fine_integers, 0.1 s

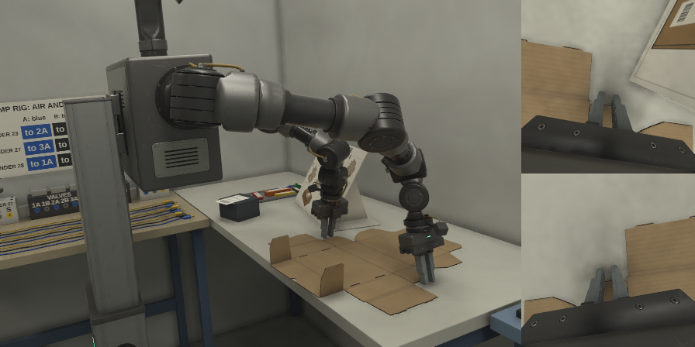R 606 -281 14, 1 -21 -98, -99 -13 2, 14. L 578 140 14, -2 21 -98, 100 0 -2, 14. Base. Camera -185 -1114 540, 39 90 -21, 91 -41 -7
60643,-28095,1401,22465,-19604,2225,1379,57842,14015,1402,-21032,-21021,-2022,1396,0,0,0

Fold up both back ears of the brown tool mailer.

60610,-27102,1179,22511,-19588,2163,1409,57935,13309,1285,-21051,-21006,-1993,1399,8,0,5
